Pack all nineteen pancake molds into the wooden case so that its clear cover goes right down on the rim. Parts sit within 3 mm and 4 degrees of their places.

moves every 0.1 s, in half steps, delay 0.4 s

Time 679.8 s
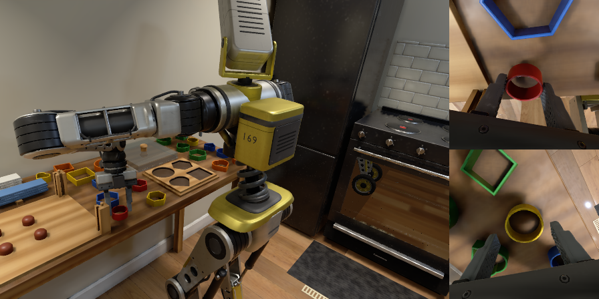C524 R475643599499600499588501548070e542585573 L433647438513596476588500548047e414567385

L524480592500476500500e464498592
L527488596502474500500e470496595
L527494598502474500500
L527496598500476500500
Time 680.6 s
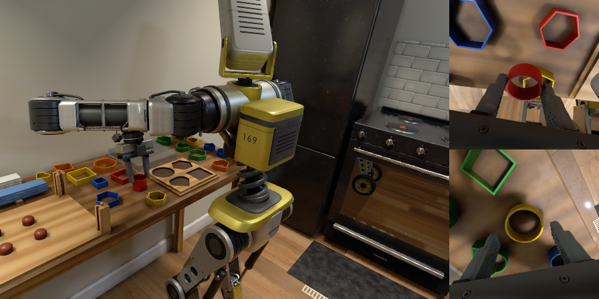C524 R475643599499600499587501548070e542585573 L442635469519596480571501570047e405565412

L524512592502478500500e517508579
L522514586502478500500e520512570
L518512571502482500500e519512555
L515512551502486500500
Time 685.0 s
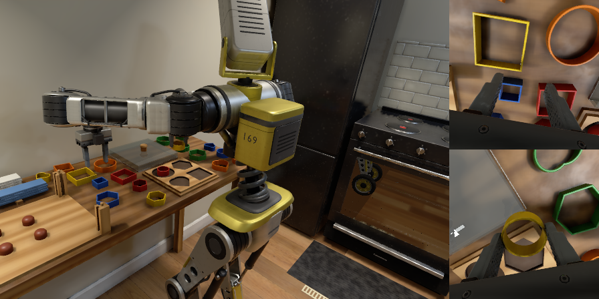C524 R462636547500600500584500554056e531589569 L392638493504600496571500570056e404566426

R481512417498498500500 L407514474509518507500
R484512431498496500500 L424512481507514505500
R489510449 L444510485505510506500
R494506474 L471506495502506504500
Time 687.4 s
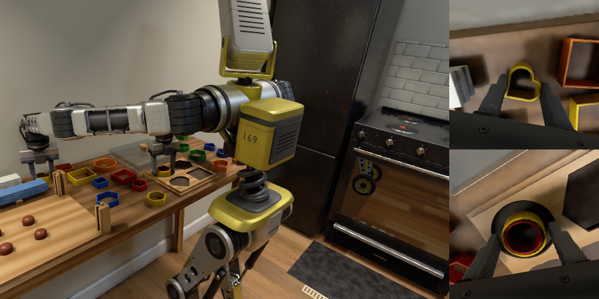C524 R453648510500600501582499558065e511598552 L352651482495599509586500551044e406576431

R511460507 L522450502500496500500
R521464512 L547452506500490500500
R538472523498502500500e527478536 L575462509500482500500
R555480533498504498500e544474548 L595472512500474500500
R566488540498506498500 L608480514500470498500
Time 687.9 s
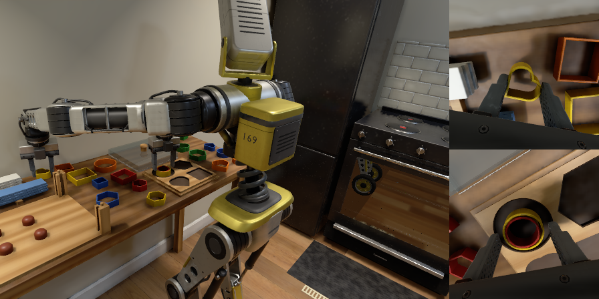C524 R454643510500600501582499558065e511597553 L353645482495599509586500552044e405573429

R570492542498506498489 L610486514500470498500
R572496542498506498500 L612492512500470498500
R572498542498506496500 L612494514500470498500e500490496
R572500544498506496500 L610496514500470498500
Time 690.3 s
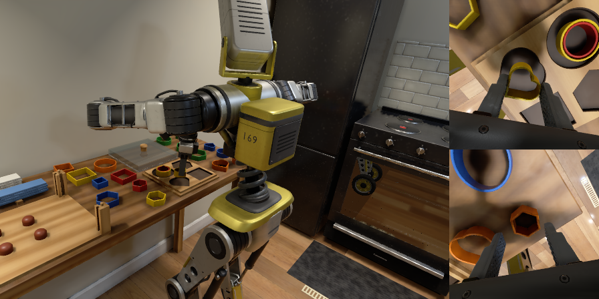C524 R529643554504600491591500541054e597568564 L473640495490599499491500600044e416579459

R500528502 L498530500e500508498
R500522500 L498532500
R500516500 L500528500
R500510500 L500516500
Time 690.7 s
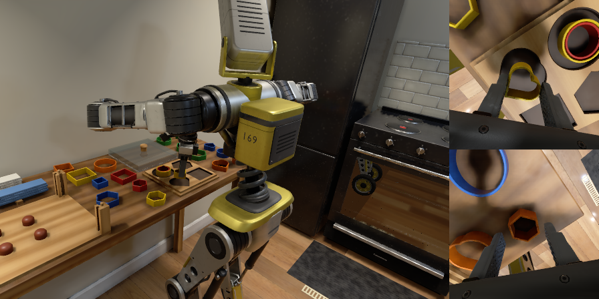C524 R530645555504600491592500538054e597568564 L473641495490599499490500600044e416579459

L500504500502500498500
hold
R500498500500500500482 L500500500500500500510
L500500500500500500509
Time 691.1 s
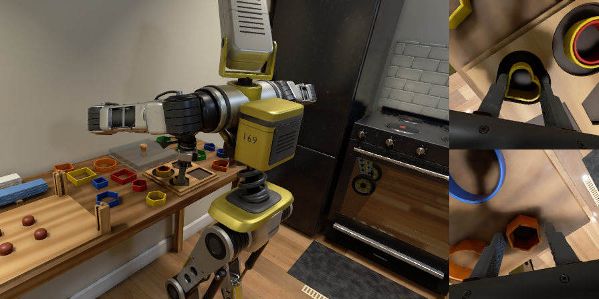C524 R530650555504600491593500538054e596570565 L473648495490599499490500600044e417582459

hold
hold
hold
hold
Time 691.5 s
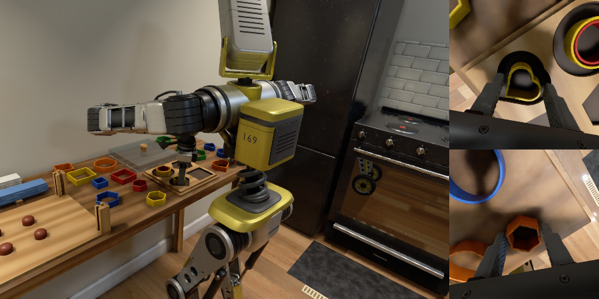C524 R530651555504600491593500538047e596571565 L473648495490600500490500600054e417582458

R500480500 L500486500
R498460498 L500470500
R485450491 L498462498
R467450485 L490462497
R442458475 L475468492500506500500
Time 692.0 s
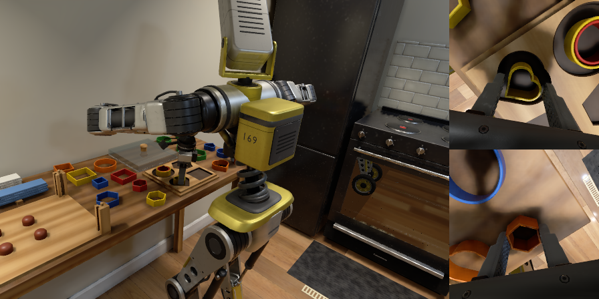C524 R530650555504599491593500538040e596570565 L473648495491600499490500600053e417582458

R421470465500502498500 L461476485500510498500
R408480460 L446486483500514496500
R404488458500502500500e390546528 L438494479499516494500
R404496458 L434500478499518494500
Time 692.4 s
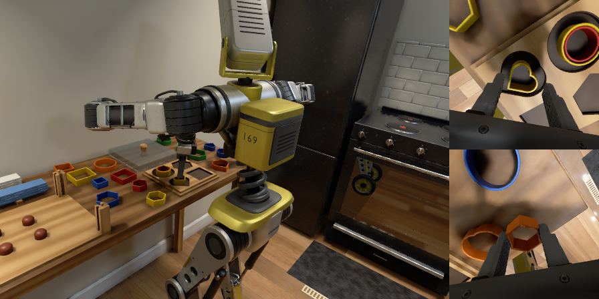C524 R525639553503600491593500538040e595570566 L471640494491600500491499600053e415579457

R406502458 L434506476500518496510
R406506456500502502500 L436512476500518496500e486486429
R406506458 L438514477500516496500e490486435
R410510460500502500500 L444516481498514496500
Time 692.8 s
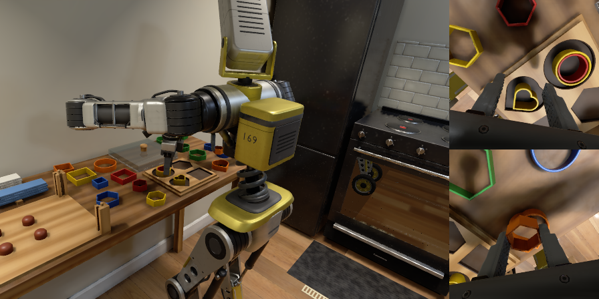C524 R504635544504599491593499537040e573581573 L459637490494600501502499600053e409574445

R416514461 L452516484498514496500
R431516470 L463516487500512496500
R450512478 L471514491500508498500
R473508488498502502500 L483508493
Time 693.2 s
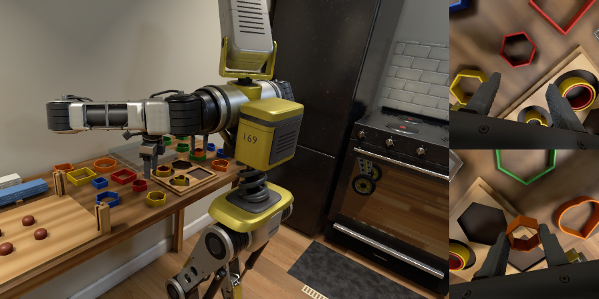C524 R484636535504600491593499536040e549588573 L445640485497600501515500599063e405571429

L496502498500502500500
R500500500
hold
L500502500
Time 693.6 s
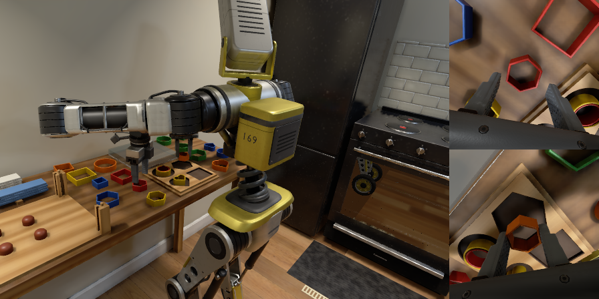C524 R470639529504599491594499535040e532591568 L437643483500600500522500597063e405571421

R500504502502500500500 L500512500
R500510502 L500522500
R500520500 L500528500
R500530500 L500528500
R500532500 L500524502
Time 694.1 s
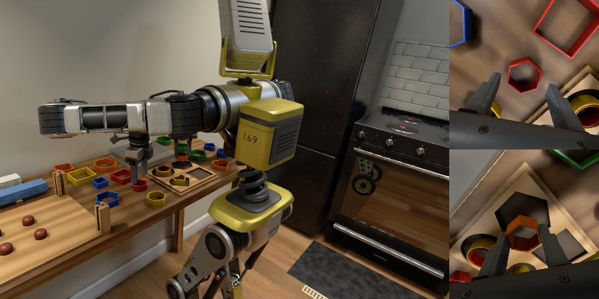C524 R470640529503599490594500534040e531592568 L437643483500600500523500597063e405571420

R500528500 L500518500
R502516500
hold
R500500500 L500500500
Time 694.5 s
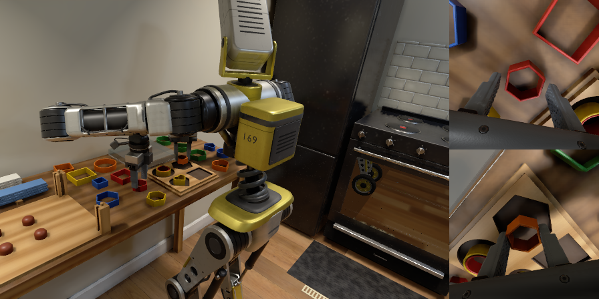C524 R470644529504600491594500534040e532593567 L437649483500600500523500597063e405574421

R500500500500500500510 L500500500500498500482
R500500500500500500509
hold
hold
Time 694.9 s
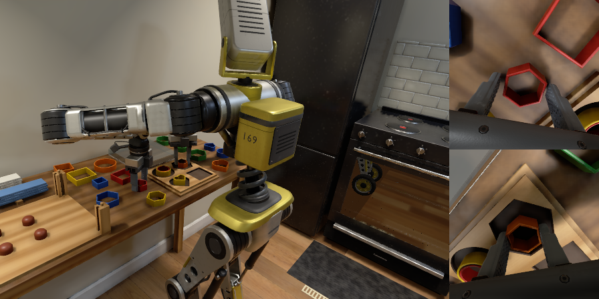C524 R470648529504600491594500534040e532594566 L437651483500600500523500597063e405575421

hold
hold
hold
hold
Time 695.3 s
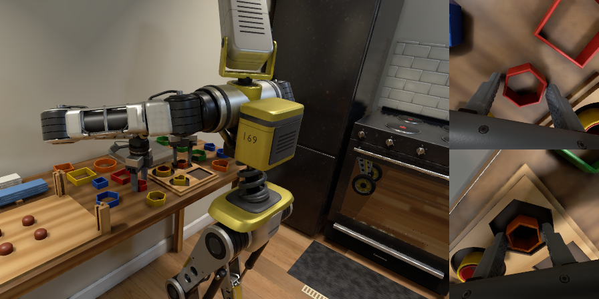C524 R470648529503600491594500534049e532595566 L437651483500600500522500597063e405575421

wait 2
R500480500 L500482500
R502460502 L502464502
R513454513500498502500 L507454509e495472509
R529460530500494500500 L514452519
R546474548502490500500 L528456540
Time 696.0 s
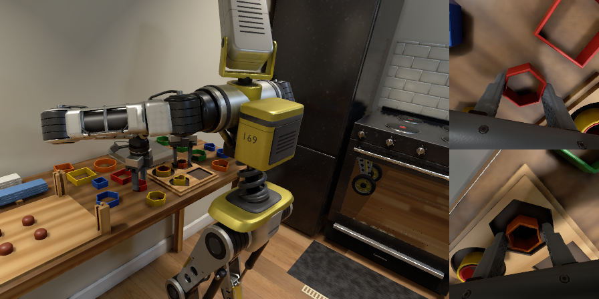C524 R470648529504600491594500534049e532595566 L437651483500600500522500597049e405575421

R560484561504484502500 L539466559500498500500
R566494566504482502500 L548476570500496500500
R568500568504480502530 L553484576
R568504568504480502500 L553494578500498500500
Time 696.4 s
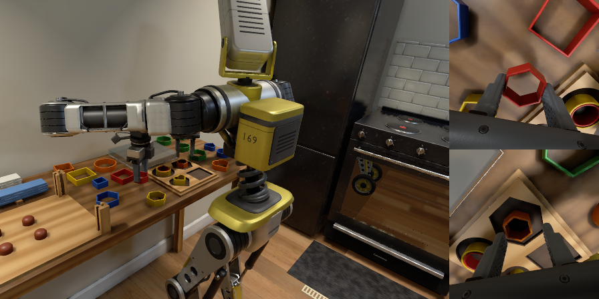C524 R473639532503600491593500536049e535590569 L438642485500600500522500597049e405570423

R568508568504482502500 L553500580500496500500e532502593
R568512568504482502500 L553504578
R568514568504480502500 L553506578502498500500
R564514565502480502500 L551510574502498500500
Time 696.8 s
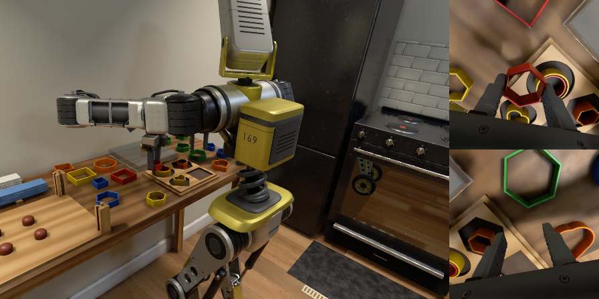C524 R487637546503600495588500548063e553585574 L448636499500600500521500598049e407570441

R559516559502484502500 L546514566502498500500
R549516550504486502500 L537516553502498500500
R535514537502490502500 L526514540
R520508518500494500500 L514508523500498500500
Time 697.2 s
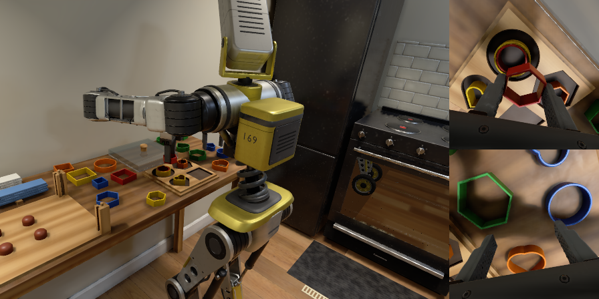C524 R502639561501600498580500561079e573579573 L461637517500600499518501598049e416572461

hold
R500500500502500500500
hold
hold
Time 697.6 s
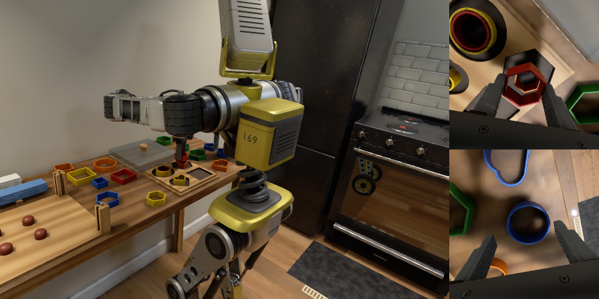C524 R513643572500600500573500569079e585575570 L469640529500600500517500599049e425575472

R498512498 L500504498
R498524498 L502510498
R498528498 L502522498500502498500
R500528500 L500530500
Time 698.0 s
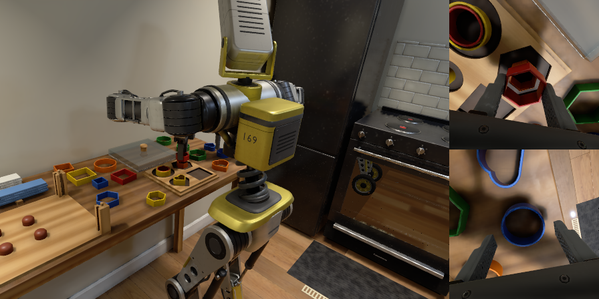C524 R514643573500600500572500570079e585574570 L470640530500600500516500599049e426575473

R500524500 L498532500e502510498
R500516500 L500528500
R500508500 L500516500
hold
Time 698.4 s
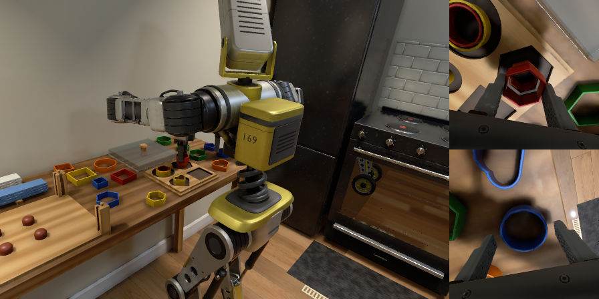C524 R514647572500600500572500569079e584576570 L470642529501600500517500599049e426577473

hold
R500500500500500500482 L500500500500500500510
L500500500500500500509
hold
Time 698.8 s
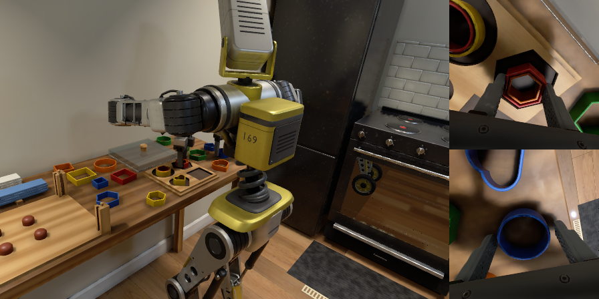C524 R514651572500600500572500569079e584577570 L470648529501600500517500599049e427579473

hold
hold
hold
R500480500 L500482500
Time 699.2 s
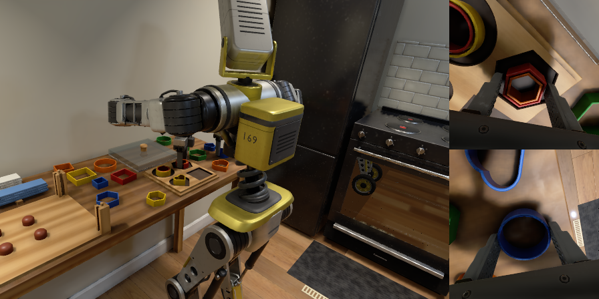C524 R514651572500600500572500569066e584577570 L470648529501600500517500599058e427579473

R498458498 L498464498
R487450487500502500500 L485456489
R473454470 L470462479500504500500
R456462452500502500500 L451472464500510500500
R440470437498504500500 L436482454500514500500e453478442
R433480430498506500500 L425488448500516500500
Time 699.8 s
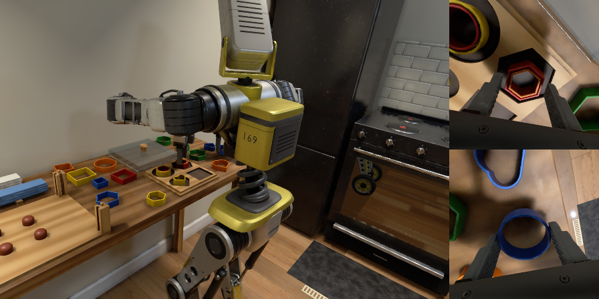C524 R514645572500600500572500569066e584576570 L469643529501600500517500599058e426577472

R431488428500506500500 L421494445500518500495
R431492426500504500500 L421498443500520500500
R431494426500504500500e404522501 L421500443498518502500
R431498426500504500500 L421504443498518502500
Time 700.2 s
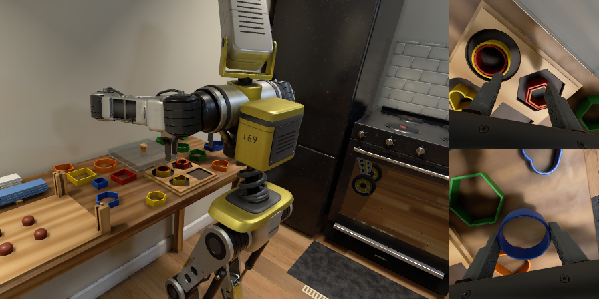C524 R505638563500600500574500568066e576578573 L459638522501600500523500597058e418573463

R429502426500504500500 L421506445500518500500
R429502426498506500500 L421508445500518500500e483486423
R431504426 L421508443498518500500
R433506428500504502500 L421510445498518500500
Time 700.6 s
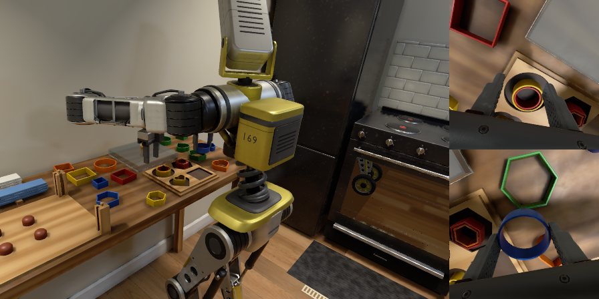C524 R489636547500600500576500565066e556584574 L442637510500600500537500593053e409570446

R431508428500506502500 L421512445500518500500
R433510430 L425512446500518502500
R438512433500504500500 L431514450500516502500
R449512446500504500500 L444514459500514500500
